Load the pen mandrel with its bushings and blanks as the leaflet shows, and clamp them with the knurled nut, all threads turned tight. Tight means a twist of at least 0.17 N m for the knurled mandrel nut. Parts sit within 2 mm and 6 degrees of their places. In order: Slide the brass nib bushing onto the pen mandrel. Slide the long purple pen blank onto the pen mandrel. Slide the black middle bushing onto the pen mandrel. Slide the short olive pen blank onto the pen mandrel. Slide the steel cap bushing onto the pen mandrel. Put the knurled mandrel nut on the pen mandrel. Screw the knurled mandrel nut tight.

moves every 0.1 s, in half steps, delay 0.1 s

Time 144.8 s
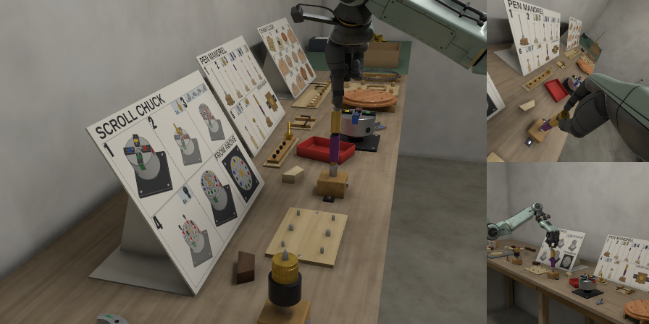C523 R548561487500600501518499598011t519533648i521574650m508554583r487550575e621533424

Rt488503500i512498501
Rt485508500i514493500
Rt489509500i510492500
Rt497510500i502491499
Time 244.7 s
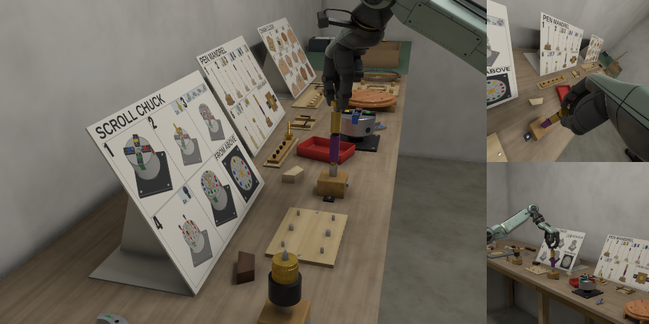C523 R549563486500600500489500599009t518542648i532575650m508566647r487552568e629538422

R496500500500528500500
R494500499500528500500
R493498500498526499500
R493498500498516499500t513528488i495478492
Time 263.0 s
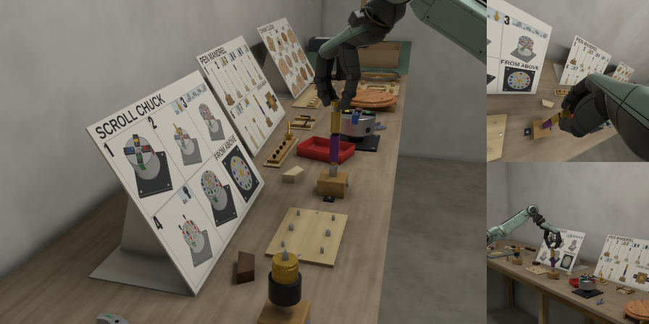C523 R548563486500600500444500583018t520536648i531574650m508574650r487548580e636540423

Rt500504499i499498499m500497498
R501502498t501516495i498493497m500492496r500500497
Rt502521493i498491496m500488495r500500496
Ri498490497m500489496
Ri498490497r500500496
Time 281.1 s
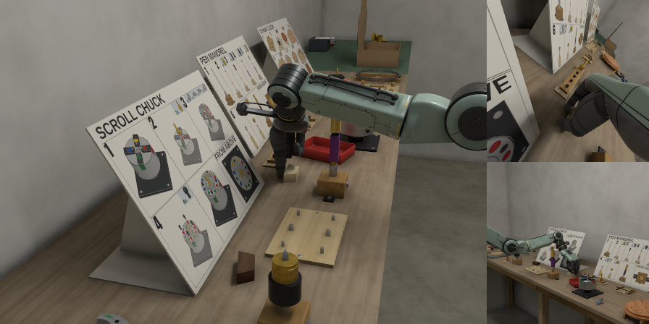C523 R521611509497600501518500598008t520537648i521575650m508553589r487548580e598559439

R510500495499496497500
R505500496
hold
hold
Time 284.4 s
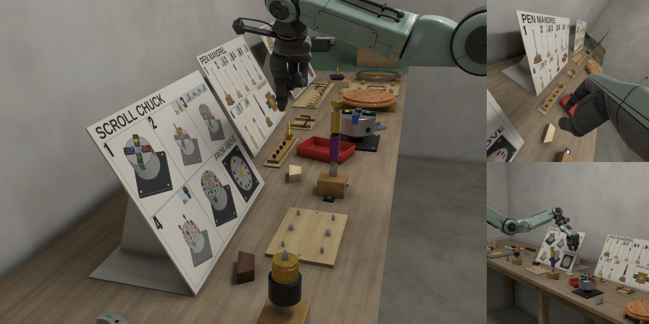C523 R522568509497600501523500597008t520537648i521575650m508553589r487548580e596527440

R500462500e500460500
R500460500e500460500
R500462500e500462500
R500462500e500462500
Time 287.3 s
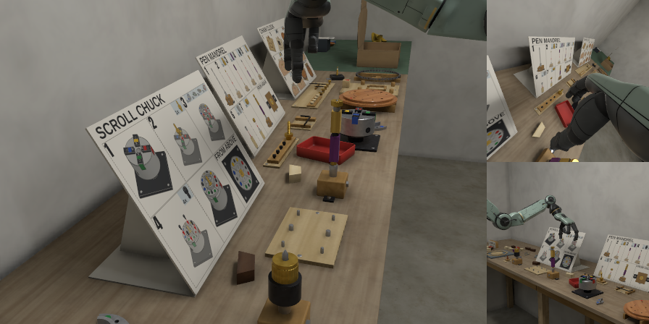C523 R529550503497600501499499600092t520500649i531610650m508611650r487548580e606519435

R533504473500468500500t500511500i500489500m500489500
R534506471498468499500t500511500i500489500m500489500
R535504470499468497500t500510500i500489500m500489500
R532504470499468497500t500510500i500489500m500489500
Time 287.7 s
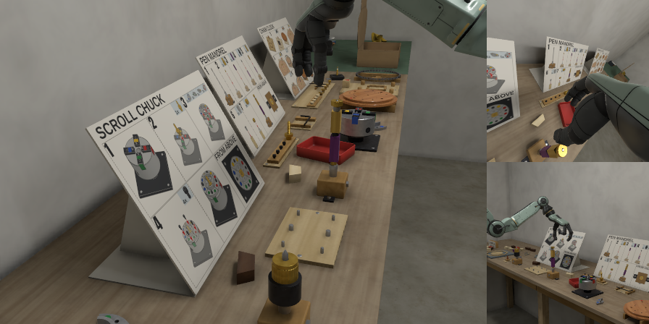C523 R536551496498600500474499597065t519513649i531597650m508597650r487548580e617529431

R532504470498468499500t500510500i500489500m500489500
R534504471498468499500t500509500i500489500m500489500
R533508473500468500500t500510500i500495500m500495500
R530514474501468498500t500501500i501500500m500499500
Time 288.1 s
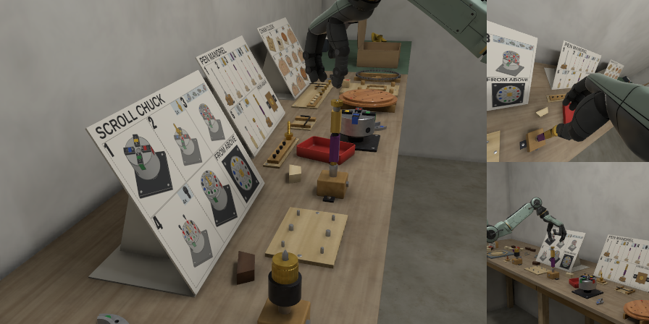C523 R543552490499600500451499587040t519524649i531583650m508583650r487548580e627535428

R523528481499472497500t500503499i500498499m500498499r500500499
R513542489498476499500t500501500i500498500m500498500r500500499
R505546496498484499500t500501500i500501500m501500500r500500501
R500538500498490499500t500503500i499500500m500499500r500500499
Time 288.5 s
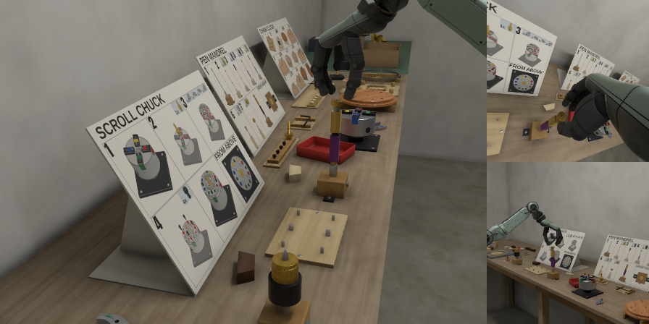C523 R548559486500600500434500575034t519528649i531581650m508581650r487548579e635540425

R500522500500494500500t500501500i500500501r500500501
Ri500501500m499500500
Rt500504500i500499500m500498500r500500499
Rt500502500m500500501r499500500
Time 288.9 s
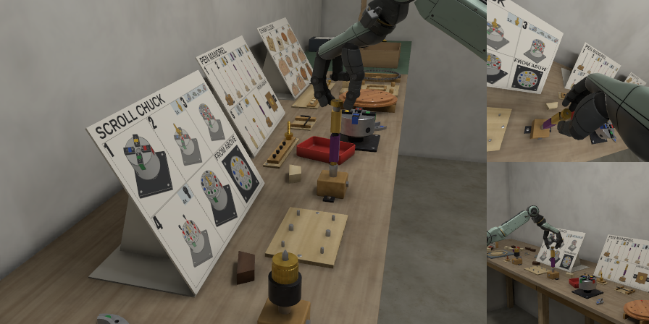C523 R548563486500600500432500573033t519529649i531583650m508581650r487548580e637541424

Rt500503500i500497500m500499500r500500499
Rt500499500i500499500m500501500r500500501
hold
Rt500499500
hold
R500500500
Rt500501500m500499500
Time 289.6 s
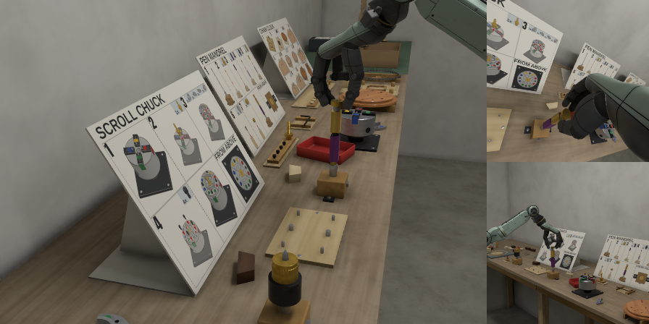C523 R548563486500600500432500573031t519531649i531581650m508581650r486548580e637541424

Rt500504500i500496500m500496500
Rt500505500m500495500
Ri500496500m500495500
Rt500504500i500496500m500495500
Rt500504500i500496500m500495500
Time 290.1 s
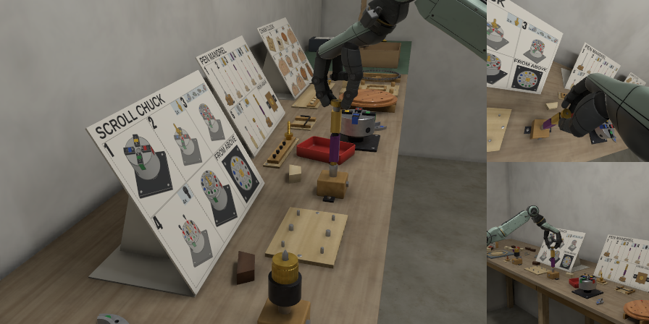C523 R548563486500600500432500573021t520536649i531577650m508576650r486548580e637541424

Rt500504500i500496500m500495500
Rt500499500i500495500m501500500
Rt500503499i500499500m500498499
Rt501515496i499494498m500493497r500500498
Rt502524492i498491496m499488495r500500496
hold
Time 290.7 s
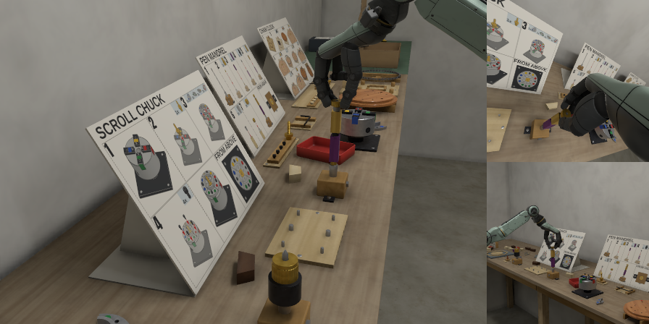C523 R548563486500600500432500573016t520538649i531573650m508573650r486548580e637541424

Ri498490497r500500496
Rt502521493m499488495r500500497
Rr500500497
Rr500501497
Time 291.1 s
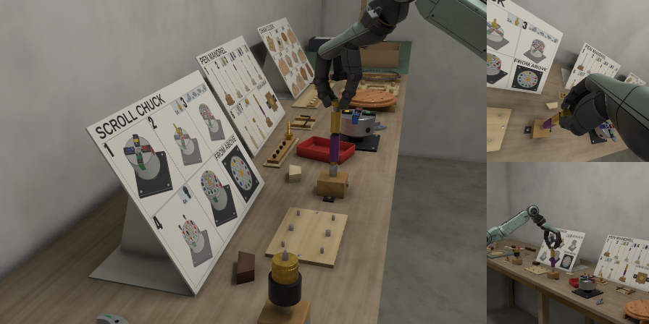C523 R548563486500600500432500573014t520539648i530572650m508572650r486549574e637541424

hold
Rr500501497
hold
Rr500501497
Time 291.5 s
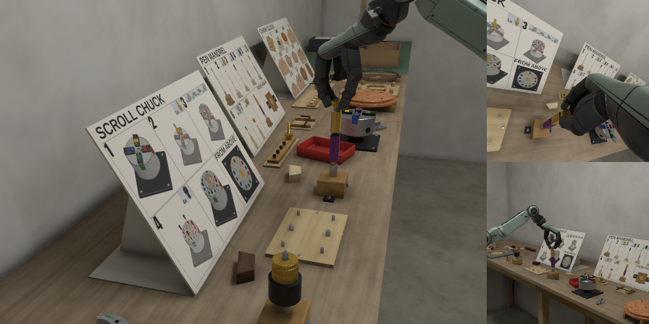C523 R548563486500600500432500573013t520539648i530572650m507572650r486550571e637541424

R500500500500504500500
R500500500500510500500
R500500500500520500500m500489496r500501499
R500500500500528500500
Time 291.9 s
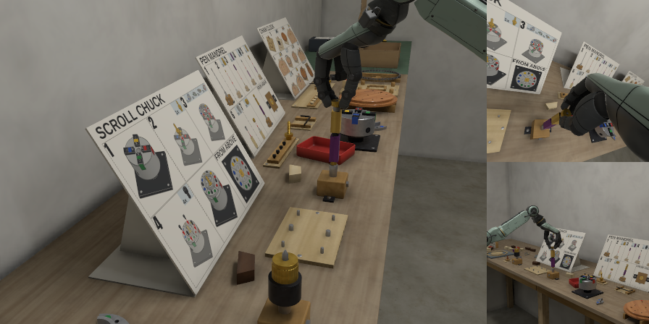C523 R548563486500600500434500575013t519539648i530572650m507572650r486551568e637541424

R500500500500532500500
R500500500500532500500t504524492i499489496m500487494
R500500500500532500500t506527490i498488496m500485493
R500500500500532500500t507530488i498487495m499483492
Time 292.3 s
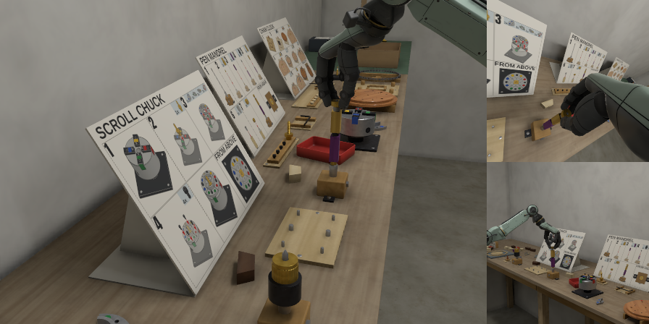C523 R548563486500600500453500588013t516539648i531571650m508573651r486551568e635540423

R500498500501522498500t509530488
hold
Rt511529489
hold
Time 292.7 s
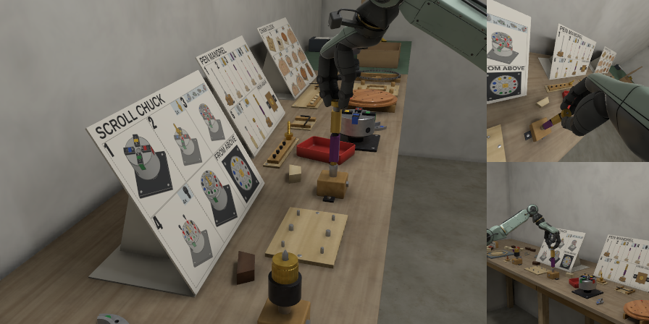C523 R548563486500600501467499594011t515541648i532570649m507572650r486551568e632539422

hold
hold
R499498502500514500500t512530488
R497500501500528500500
R497500501500534500500
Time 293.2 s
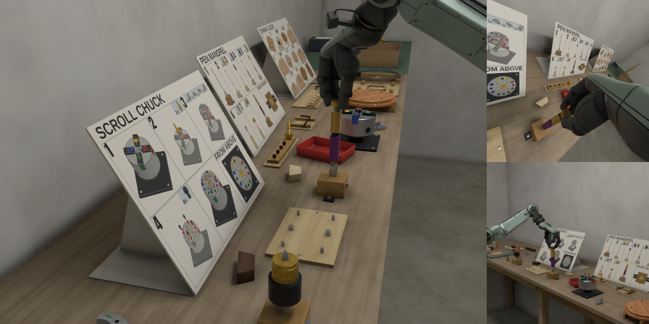C523 R548563486500600501473500596011t515540648i532570649m507572650r486551568e632539422

R497498501500532500500
R499498502498520499500
hold
R502498501500502500500
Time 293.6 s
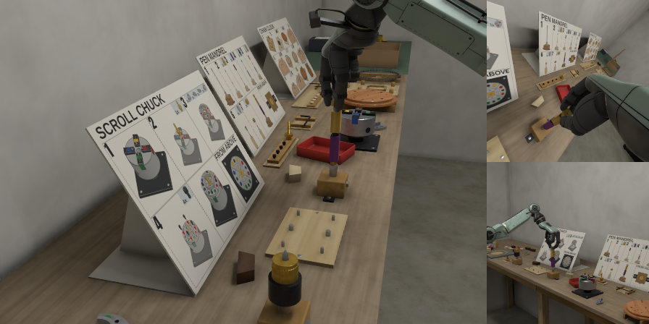C523 R547563486500600500491500600011t519540648i531569649m507573650r486551568e627537422

hold
R502500501500504500500t509530488m500482491
R502500501500514500500
R500498500500526500500
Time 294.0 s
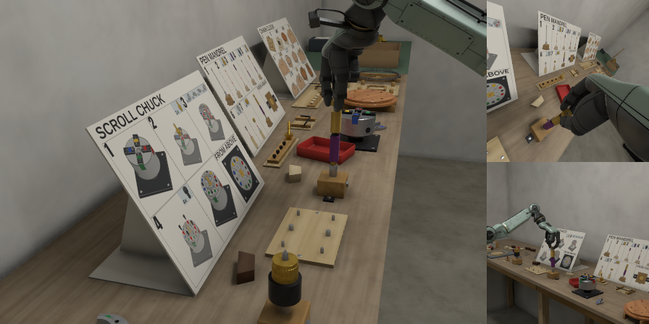C523 R547563486500600500493500600011t519540648i531569649m507573650r486551568e627537422

R500500500500534500500
R502500501500532500500t504527489m500480490
R505498499498520499500t496520492m500479490
Rt492514494i498492497m500484493
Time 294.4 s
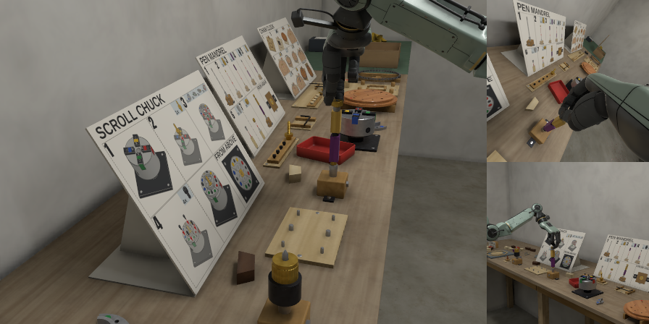C523 R546563487500600501514499599000t532557643i530565648m508571649r486551568e622534423

hold
Rt491514494i498491497m499484493
Rt495512495
R505492491t494505498i499494498m499488495r500499502
